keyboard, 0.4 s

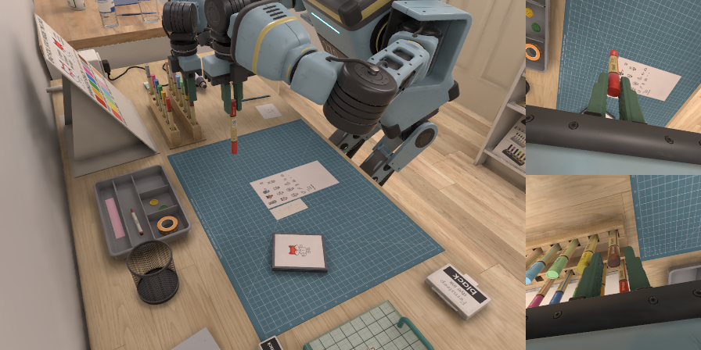R -200 499 935, 0 100 0, 45 0 -89, 29. L -65 424 738, 0 100 0, 85 0 53, 15. Base. Camera 652, 1 65 76, 100 -1 0

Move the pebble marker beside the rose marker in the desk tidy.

R> a31 r25 w33 L> x15
